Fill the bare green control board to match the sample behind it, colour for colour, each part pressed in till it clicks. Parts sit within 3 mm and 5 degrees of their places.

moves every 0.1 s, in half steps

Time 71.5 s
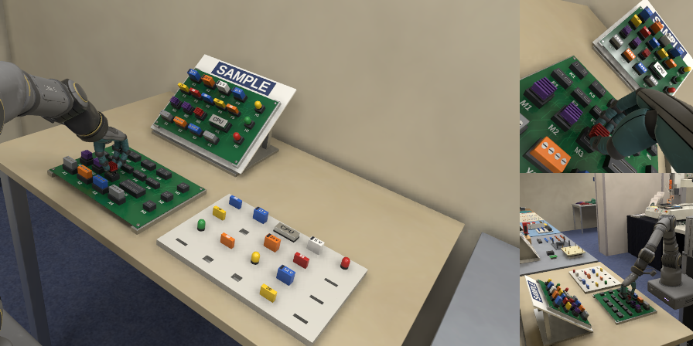C531 R437635463499600502560499580011t513527604i520550605m505551605e422561366

R502520500
R502524500
R502528500
R502526500
hold
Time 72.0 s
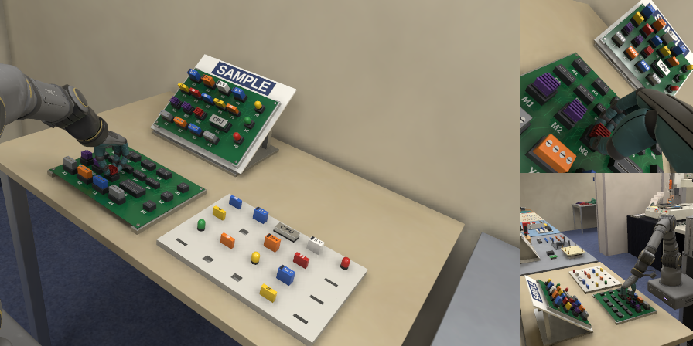C531 R437637463499600502560498580011t513527604i520550605m505550604e422562367

R502504500t501519493m500493497
R502496500
R500494500
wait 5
R502500500t501510497i499495498m500496498
Rt501500500i500499500m500499500
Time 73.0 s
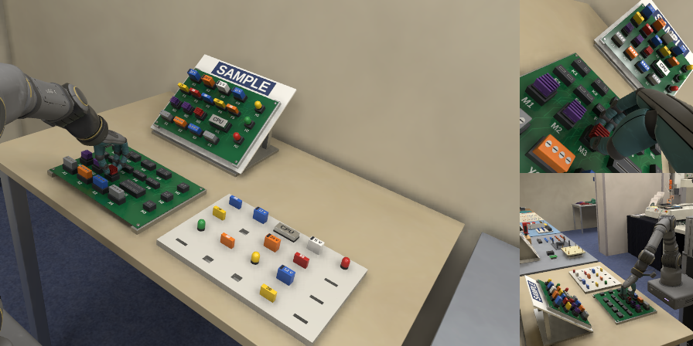C531 R437637463499600502560499580012t512526604i520550605m505551605e422562367

Rt500499500i500501500m500501500
R502498500t500499500i500502500m500502500
R502486498t500499500i500502500m500502500
R510472496t500498500i500503500m500503500
R540466487t500492500i500509500m500508500
R573468476t500487500i500514500m500513500
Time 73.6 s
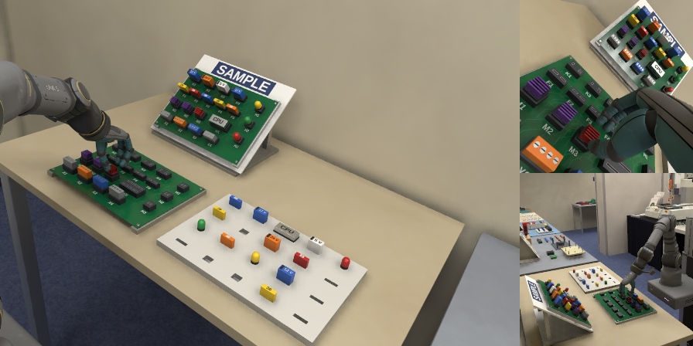C531 R440633463499600502560499580025t512520605i520557605m505557605e422561365

R605474464t500490500
R625480457
R637486453
R641490451498500500500
R643494451
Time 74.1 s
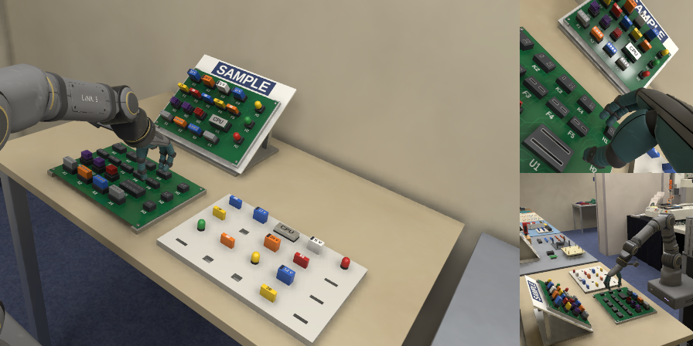C531 R465630454499600501560499580042t512512605i520567605m506566605e426560360

R643496451
R643498451
R643500451500498498500
R643502451
R643502451
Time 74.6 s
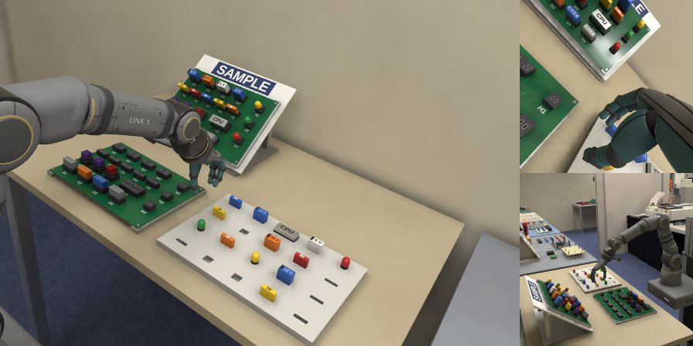C531 R493630444499600501559500581042t512512605i520567605m506566605e434561361

R641504451
R641506451
R641508451498500500500
R639510451
R629512455
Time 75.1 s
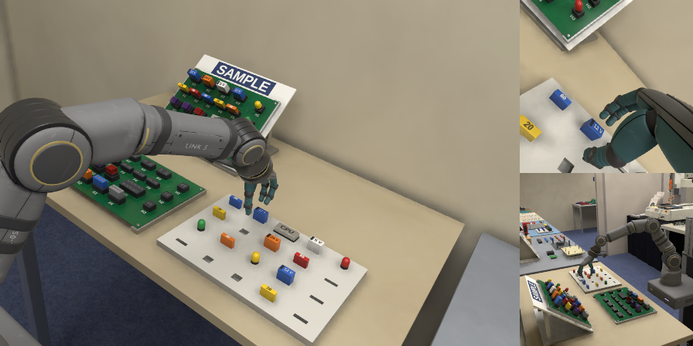C531 R521631435499600500559501581042t512512605i520567605m506566605e447567363

R615514461500500498500
R587514470
R558514479
R532510489
hold
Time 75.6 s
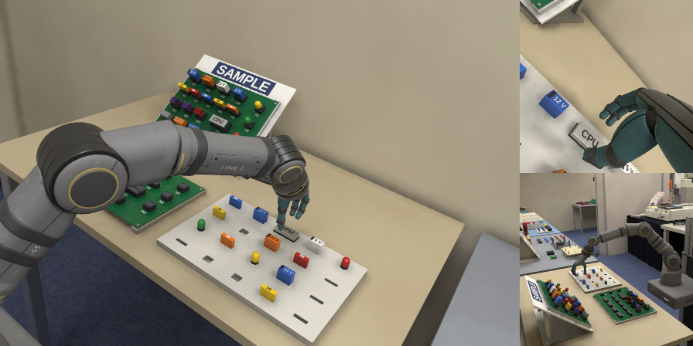C531 R535634430500600500559500581042t512512605i520567605m506566605e457573364

hold
hold
hold
R500516500t500506500i500495500m500495500
R500530500
R500538500t500506500i500495500
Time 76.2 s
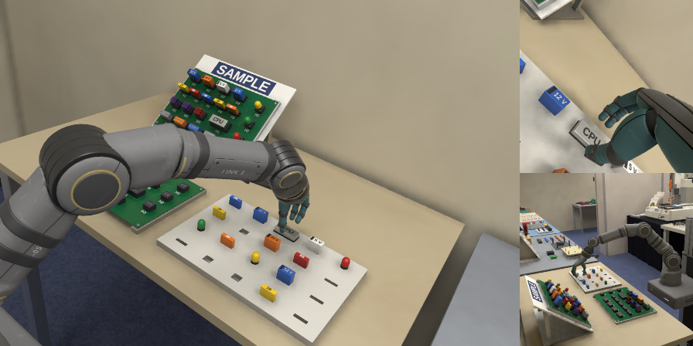C531 R535637430500600500559500581033t512517605i520563606m505562605e458574364

R498534500t500505500i500494500m500496500
R500522500t500505500i500494500m500496500
Rt500505500i500494500m500496501
Rt500505500i500494500m500496501
Rt500505500i500494500m500495500
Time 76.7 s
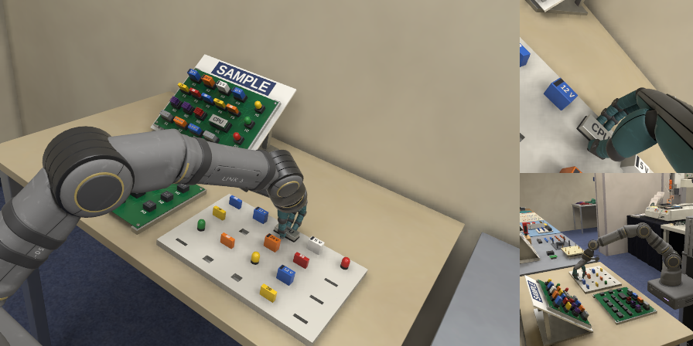C531 R535640430500600500559500581020t513523605i520555606m505557606e459575364

R500500500t500505500i500494500m500494500
R500498500t500500499i500499499m500494499
R500490500t501506499i500496499m500498499
R498478500t501514496i499493498m500496498
R486456504t502521493i499490497m499493496
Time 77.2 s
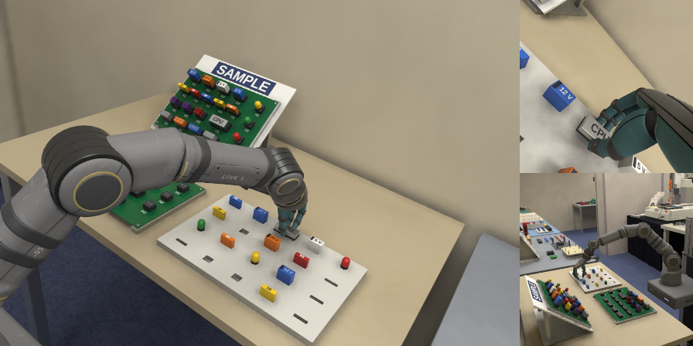C531 R535638430500600500559500581017t512524605i520553606m506554606e459574364

R468438511t502522492i498489496m499491496
R437436523i498488496
R407442534
R387456541t503520493
R375468545
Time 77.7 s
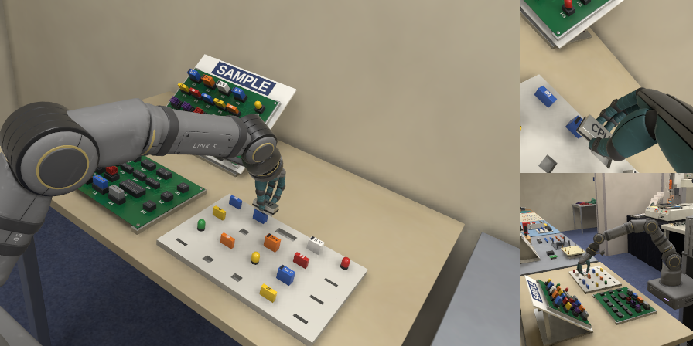C531 R520628435500600500559500581016t512525605i520553606m505554605e449568363

R371478545
R367486543502500502500
R367492541
R365496537
R365500535
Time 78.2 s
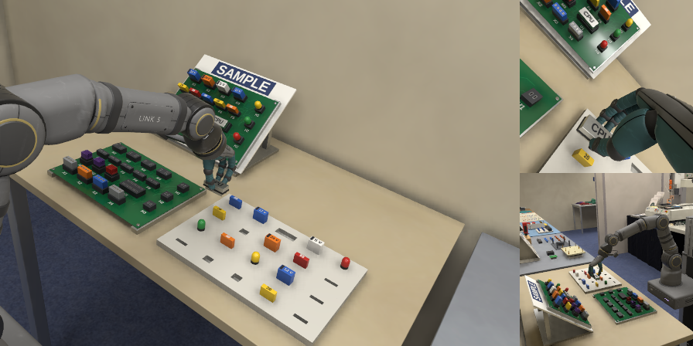C531 R494625444500600501559499580016t512525605i520553606m505554605e435561360

R363504533
R363508533
R363512531502500500500
R365518527
R369524525502502500500
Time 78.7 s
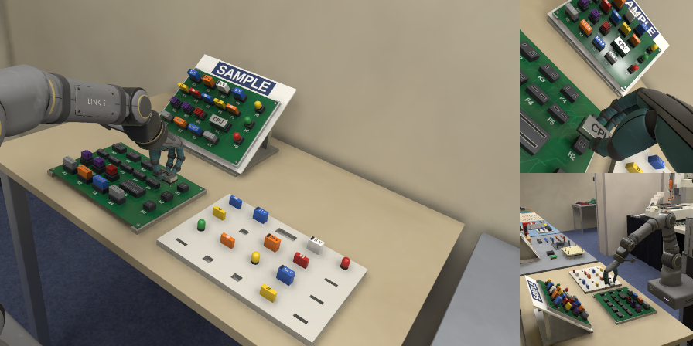C531 R466628450500600502559498580016t512525605i520553606m505554605e426559357

R385530521
R406534518
R438530511500500502500
R466526505
hold
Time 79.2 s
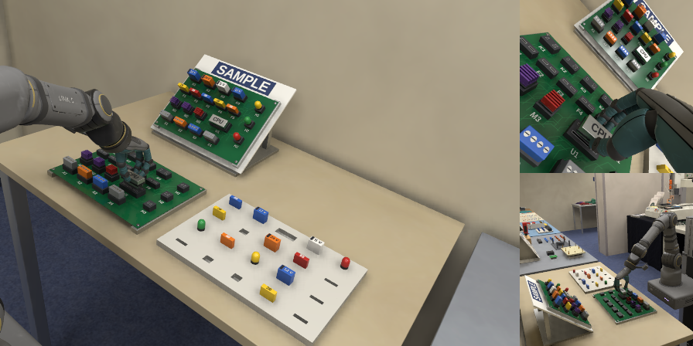C531 R451633453500600502560498580016t512525605i520553606m505554605e423559357

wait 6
R504500500
hold
hold
hold
R502500498502504500500
